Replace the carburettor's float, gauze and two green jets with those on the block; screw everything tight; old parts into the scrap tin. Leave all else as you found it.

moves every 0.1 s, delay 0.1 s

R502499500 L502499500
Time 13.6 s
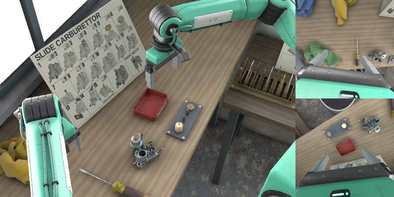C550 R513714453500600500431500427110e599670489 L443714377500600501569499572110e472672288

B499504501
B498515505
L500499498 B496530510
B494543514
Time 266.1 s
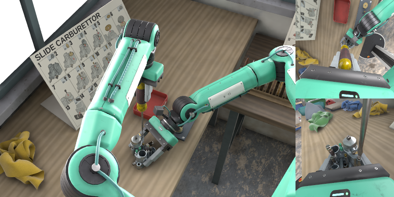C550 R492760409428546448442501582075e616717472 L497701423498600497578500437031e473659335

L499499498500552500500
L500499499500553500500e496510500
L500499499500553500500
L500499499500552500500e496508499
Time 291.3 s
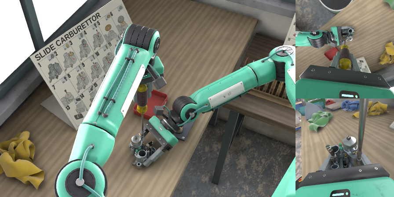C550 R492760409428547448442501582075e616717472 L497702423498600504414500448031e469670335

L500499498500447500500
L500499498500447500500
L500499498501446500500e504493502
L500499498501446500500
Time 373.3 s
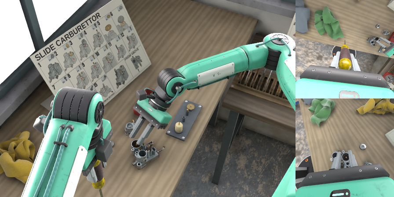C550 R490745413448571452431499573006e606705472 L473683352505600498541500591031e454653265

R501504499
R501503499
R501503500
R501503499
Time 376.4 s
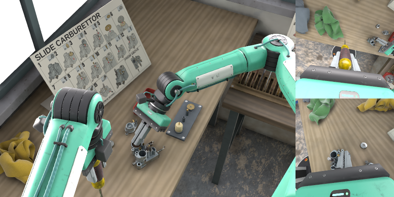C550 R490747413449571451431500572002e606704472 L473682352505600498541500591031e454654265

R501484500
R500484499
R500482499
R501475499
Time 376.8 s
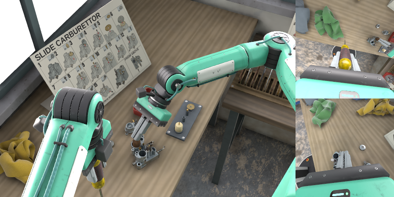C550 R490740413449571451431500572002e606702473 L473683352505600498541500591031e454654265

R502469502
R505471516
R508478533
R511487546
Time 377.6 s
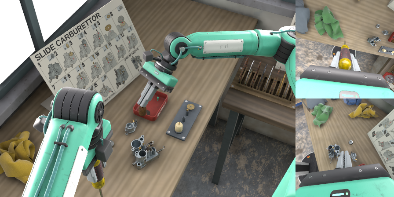C550 R496726441449571451431500572002e618699474 L473683352505600498541500591031e454654265

R512502551
R510512542
R508523529
R504528514
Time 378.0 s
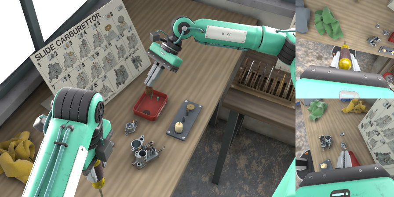C550 R501730461449571451431500572002e622703473 L473683352505600498541500591031e454654265

R502525504e499506500
R501515499
hold
hold
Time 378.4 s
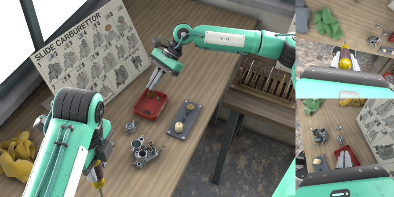C550 R502739463449571451431500572002e622704473 L473683352505600498541500591031e454654265

hold
R500499499
hold
R499499499
R499499498
hold
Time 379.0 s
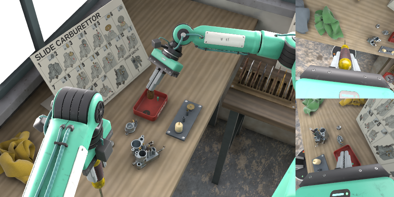C550 R501739463449571451431500572002e622704473 L473683352505600498541500591031e454654265

hold
hold
R501508499
R502518499
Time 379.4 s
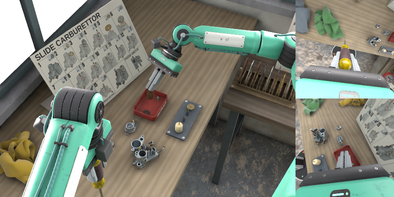C550 R501740463449571451431500572002e622705473 L473683352505600498541500591031e454654265

R502521499
R502517499
R501511499
R501506499
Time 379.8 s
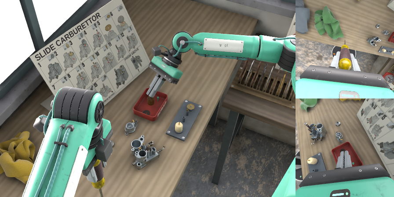C550 R502748463449571451431500572002e623708473 L473683352505600498541500591031e454654265

R500504499
R500504499
hold
hold
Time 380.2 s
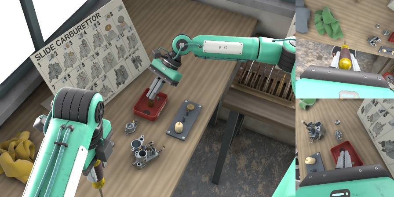C550 R502750463449571451431500572002e622709473 L473683352505600498541500591031e454654265

R501499499
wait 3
R501499499500500500520
hold
hold
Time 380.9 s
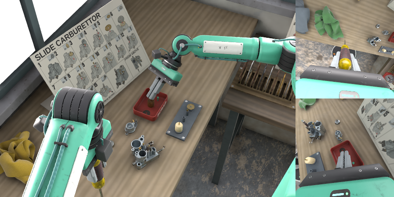C550 R502750463449571451431500572022e623709473 L473683352505600498541500591031e454654265

hold
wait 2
R500493499500500500504
R500487499
R503483496
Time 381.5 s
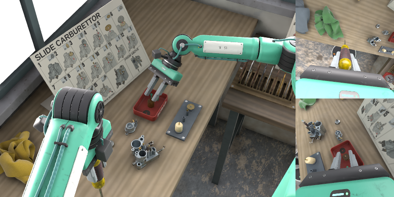C550 R502748463449571451431500572026e622708473 L473683352505600498541500591031e454654265

R507483491
R516488481
R525495470
R531498463
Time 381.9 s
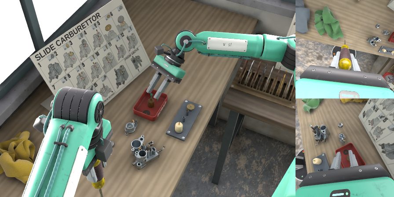C550 R507743457449571452431500572026e630706473 L473683352505600498541500591031e454654265

R533499462e531493496
R532500463e531495495
R529500465e526496495
R522503473
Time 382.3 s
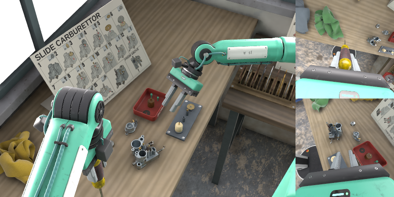C550 R520743441449571452431499572026e644704471 L473683352505600498541500591031e454654265

R514504483
R508504491
hold
hold
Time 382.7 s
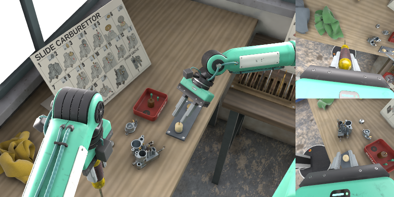C550 R526745435449571451431500572026e647704470 L473683352505600498541500591031e454654265

hold
R500502499500500500486
R501505498
R501507498
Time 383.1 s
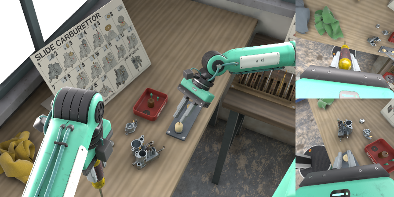C550 R526746435449571451431500572012e647704470 L473683352505600498541500591031e454654265

R501507499
R500507499
R500505499
R500503499
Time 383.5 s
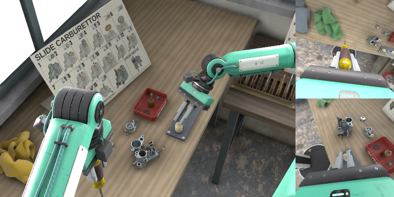C550 R526749435449571451431500572012e647705470 L473683352505600498541500591031e454654265

R501502499
R501501499
hold
hold
R500499499500500500496
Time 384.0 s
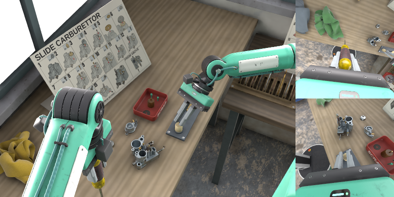C550 R526750435449571451431500572012e647705470 L473683352505600498541500591031e454654265

hold
R500499499500500500497
hold
hold
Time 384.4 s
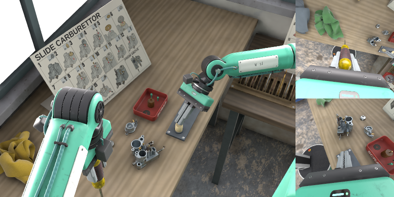C550 R526750435449571451431500572002e647705470 L473683352505600498541500591031e454654265

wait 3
R501496499
R501492499
R501489499
R500487499
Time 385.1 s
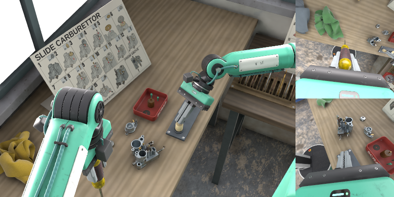C550 R526748435449571451431500572002e647705470 L473683352505600498541500591031e454654265

R500479499
R500469499
R498458498
R494454495
